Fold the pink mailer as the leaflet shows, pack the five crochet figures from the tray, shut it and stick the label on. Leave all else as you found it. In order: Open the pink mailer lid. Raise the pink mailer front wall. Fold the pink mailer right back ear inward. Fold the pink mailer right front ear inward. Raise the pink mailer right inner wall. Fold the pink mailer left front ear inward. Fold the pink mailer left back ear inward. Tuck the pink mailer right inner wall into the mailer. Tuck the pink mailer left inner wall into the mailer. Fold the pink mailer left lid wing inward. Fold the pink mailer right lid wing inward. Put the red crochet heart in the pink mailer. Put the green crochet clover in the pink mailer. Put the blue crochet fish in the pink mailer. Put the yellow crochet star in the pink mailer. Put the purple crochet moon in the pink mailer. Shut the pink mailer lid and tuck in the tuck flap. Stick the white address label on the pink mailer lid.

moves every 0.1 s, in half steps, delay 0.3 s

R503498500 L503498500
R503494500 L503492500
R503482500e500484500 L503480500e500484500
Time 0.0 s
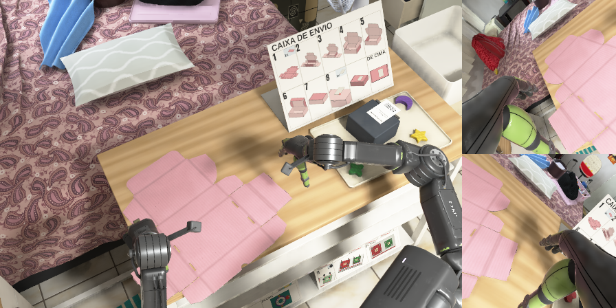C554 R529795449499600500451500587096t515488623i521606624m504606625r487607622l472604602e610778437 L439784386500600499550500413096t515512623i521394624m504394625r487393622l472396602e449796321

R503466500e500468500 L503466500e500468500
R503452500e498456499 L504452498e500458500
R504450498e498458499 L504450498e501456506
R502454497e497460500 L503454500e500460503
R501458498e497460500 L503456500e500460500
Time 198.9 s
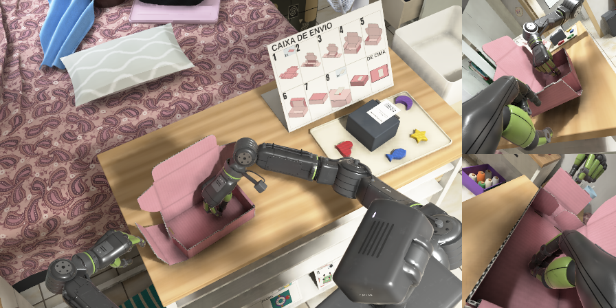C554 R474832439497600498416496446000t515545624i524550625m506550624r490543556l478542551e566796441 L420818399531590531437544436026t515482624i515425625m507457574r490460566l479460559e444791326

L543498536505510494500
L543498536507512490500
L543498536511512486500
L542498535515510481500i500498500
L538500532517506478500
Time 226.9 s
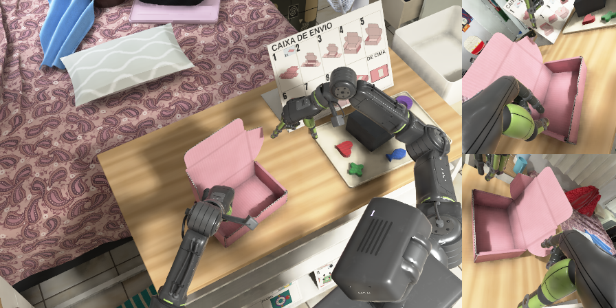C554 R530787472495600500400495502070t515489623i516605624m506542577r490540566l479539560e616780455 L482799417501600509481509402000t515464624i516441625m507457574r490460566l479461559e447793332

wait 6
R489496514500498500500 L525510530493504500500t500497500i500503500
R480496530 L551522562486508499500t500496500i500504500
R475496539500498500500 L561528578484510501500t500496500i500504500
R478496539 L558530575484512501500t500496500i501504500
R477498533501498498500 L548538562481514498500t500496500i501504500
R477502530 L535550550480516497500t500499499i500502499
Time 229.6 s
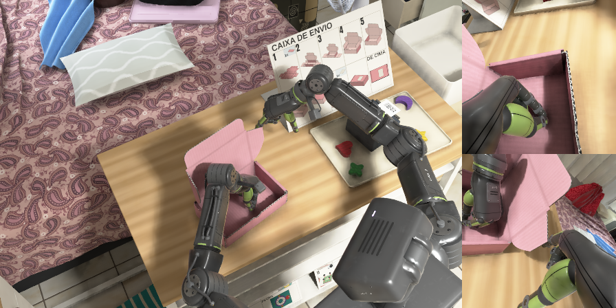C554 R518801488494600500400494499072t515488623i515605624m506544574r490540566l479539560e601783455 L498834442507595471455477414000t515461624i518452624m507456564r491459558l479459552e470796364

Lr500499499
Lr500498499
R498498499
hold
hold
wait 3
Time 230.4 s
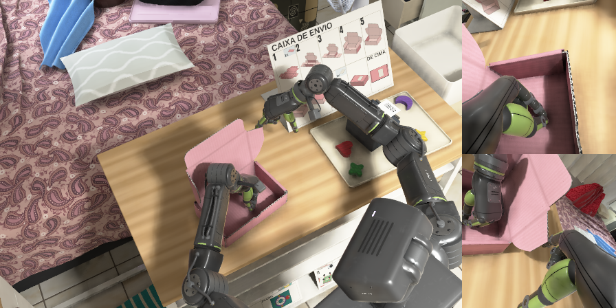C554 R518801488495600500400495499072t515488623i515605624m506544574r490540566l479539560e601783455 L498834443507595470455477414000t515461625i518453624m507455563r490457556l478458551e470796364

hold
R516494479
R532492459
R536494450e556506496
R533496447
R526500444
R516502444499498502500
R491502453498492509500i501500500
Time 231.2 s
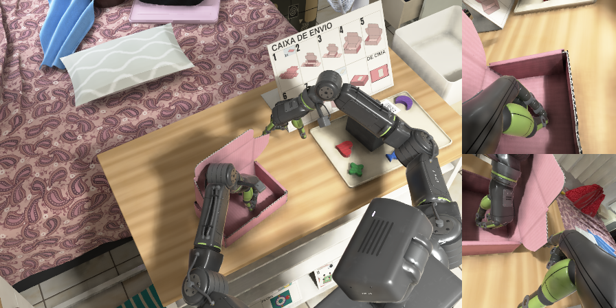C554 R523800482495600501400495499072t515488623i515605624m506544574r490540566l479539560e609785454 L498834443507595470455477414000t515461625i518453624m507455563r490457556l478458551e470796364

R468500466498486519500i502500500
R449500484497480523500
R441500498496480525500i502504499
R438504508497482523500
R441510515498484519500i502506498
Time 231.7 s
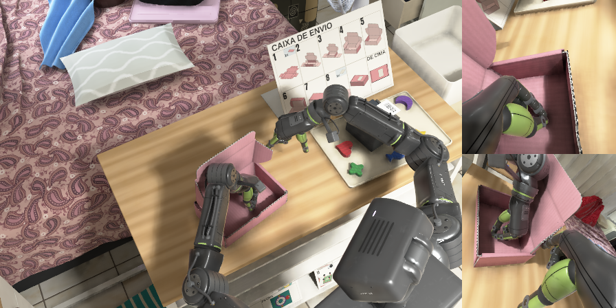C554 R523801469486599499401486493070t515488623i514602624m506544574r490540566l479539560e616788452 L498834443507595470455476414000t515461625i518453624m507455563r490457556l478458551e470796364

R443514519498486516500i502505498
R446516521498488516500i502504499
R454518523497490513500i501502500
R464518520498492509500i500499500
R479510511i499498500
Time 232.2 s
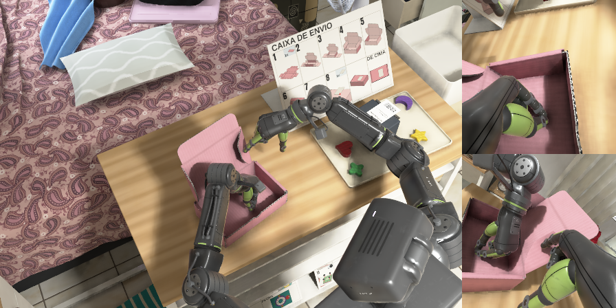C554 R507803472469595493408468479071t515488623i516603624m506544574r490540566l479539560e604793452 L498834443507595470455477414000t515461625i518453624m507455563r490457556l478458551e470796364

R495502504i499497500
R516494492502504497500i499497501
R532486482503508492500i498496501
R538482476503510490500i498495502
R540482475501508488500i499495501
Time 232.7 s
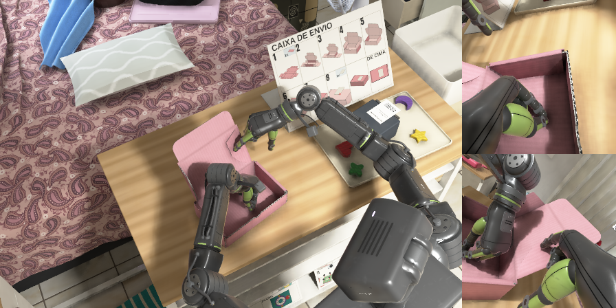C554 R501805476464593490411463475070t515488623i517602624m506544574r490540566l479539560e596795451 L498834443507595470455477414000t515461625i518453624m507455563r490457556l478458551e470796364

R540484478501508488500i499496501
R540484481503510487500
R542486492502512484500
R542486502502514481500i500507499
R534490511502514481500i501510498
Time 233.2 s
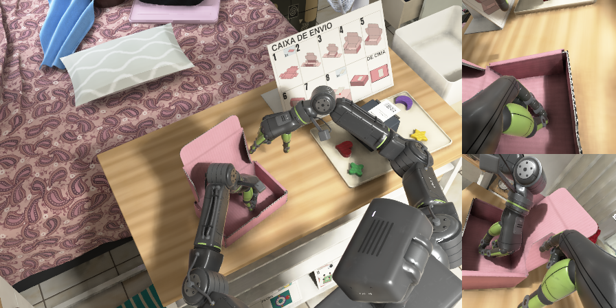C554 R512802470472596495406472482066t515488623i515594626m506544574r490540566l479539560e607794452 L498834443507595470455477414000t515461625i518453624m507455563r490457556l478458551e470796364

R526492515502514481500i501509498
R522494527502514481500e498472509
R517492533501512483500i500502499e493470510
R510494523500508490500
hold
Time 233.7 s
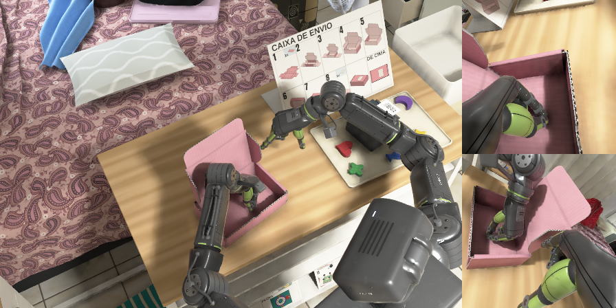C554 R522799473488599500401488494071t515488623i516604624m506544574r490540566l479539560e613788453 L498834443507595470455477414000t515461625i518453624m507455563r490457556l478458551e470796364

R498498499501500498500
hold
R506500499500502500500t500505501i500495500 L499516489
R540500508498508499500t500512501i500489500 L501478486503496502500t502487495i501506497m500500502r500501502l500500501
R577500519500516497500t500515501 L503436480509492505500t501503499i498490501m500501507r500502505l500501503
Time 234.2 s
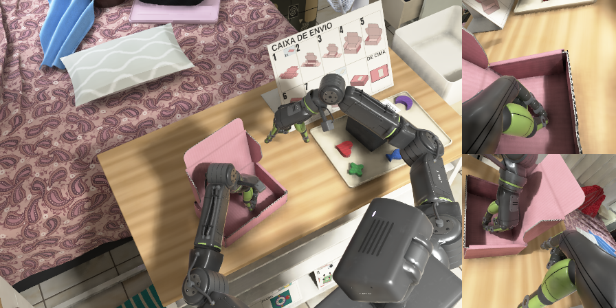C554 R525799477495600500400495499070t515488623i516602625m506544574r490540566l479539560e612784454 L498834443507595470455477414000t515461625i518453624m507455563r490457556l478458551e470796364

R597500522501520496500t500513500i500495498 L505400474521488506500t501516500i498481501m500501507r500504507l501502507e458478473
R600500521501522496500t499502500i499503499 L505398464524484508500t500517501i498482501m500500506r500502507
R597500522500522497500t500513500i500489500m500500499r500500499l500500499 L501418453524478508500i498487501m500500505
R593504524498520496500t500504500i500495500m500500501r500500501l501500500 L494438445524476508500m500501503r500499503l500500502
R590518527498516496500t501514500i501486500m500500499r500500499l501500499 L479454436522474507500t500502500m500500502r500500502
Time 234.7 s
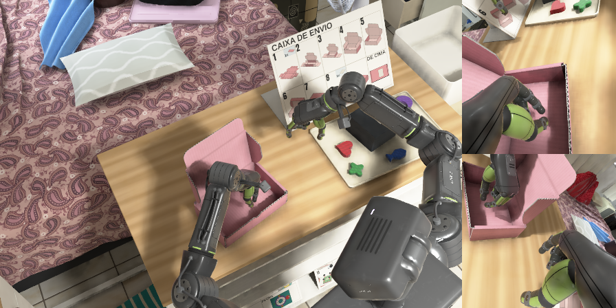C554 R541800481497600501401497511048t515504624i516590625m506544574r490540566l479539560e624783452 L498820439505598481462484409005t515467624i517439625m507456570r490460562l479460556e464794360

R585532530500512497500t500497500i500502500m500500501r500500501l500500501 L464466429518472506500m500500501
R578548533501508498500 L446480423512472504500
R567554531 L431490422507474500500
R541536519 L426494423506474499500
R514512505l501500500 L426496423504474501500
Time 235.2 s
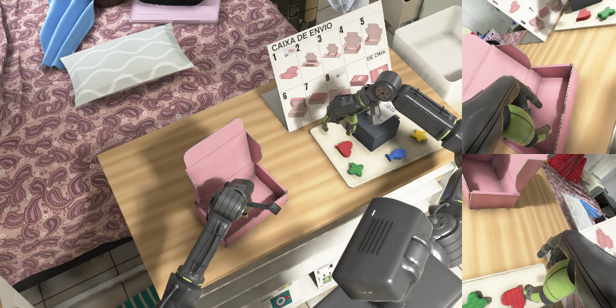C554 R563804488500600500403500525033t516514625i516580625m506544574r490540565l479539559e645779444 L494807426500600500484501401017t515476624i515430626m507457574r490460566l479460559e453794345

L426496423504474501500
L424496421506472499500
L426494423507472500500
L427494424506474502500
L427494424504474501500
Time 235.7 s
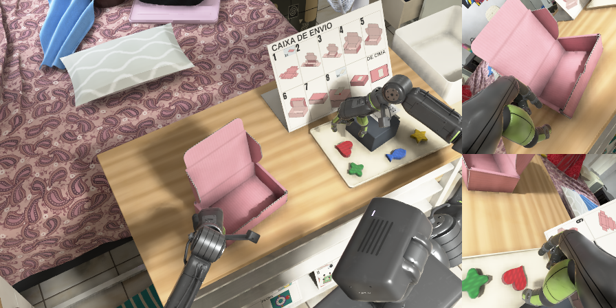C554 R572811493500600500404500527042t515507625i515585625m506543575r490540566l479539560e650777440 L473805403498600508511508401018t515476624i515430626m507457574r490460566l479460559e445795319

L432496428506476499500
L457496454504484501500
L485498483
hold
L500500500
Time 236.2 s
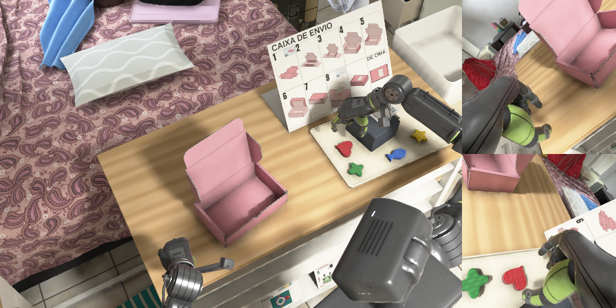C554 R572811493500600500404500527042t515507625i515585625m506543575r490540566l479539560e650777440 L454804384495599513534514407018t515476624i515430626m507457574r490460566l479460559e444788289

hold
hold
hold
R498498496 L500500497
hold
hold
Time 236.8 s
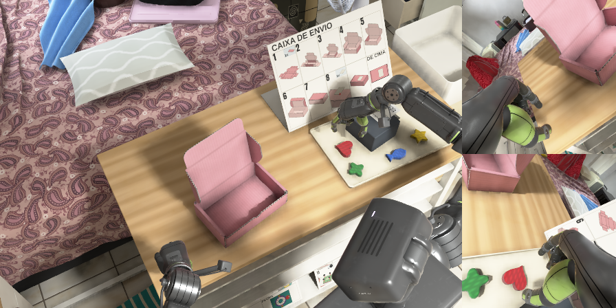C554 R572811493500600500404500527042t515507625i515585625m506543575r490540566l479539560e650777440 L454804383494599513535514407018t515476624i515430626m507457574r490460566l479460559e445787286

hold
R501528498i500501500
R503558500
R503570500
R501566498
R502558497
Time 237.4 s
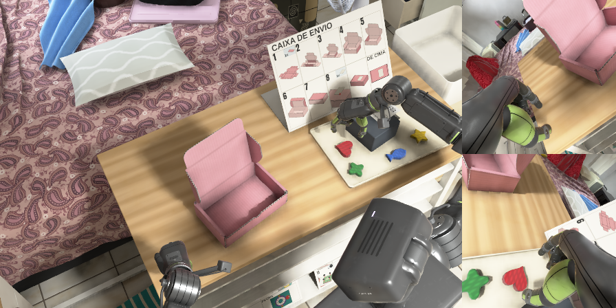C554 R572814493500600500404500527043t515507625i515586625m506543575r490540566l479539560e650778440 L454804383494599513535514407018t515476624i515430626m507457574r490460566l479460559e445787285

R502544497
R500522497
hold
hold
Rt500504500i500495500
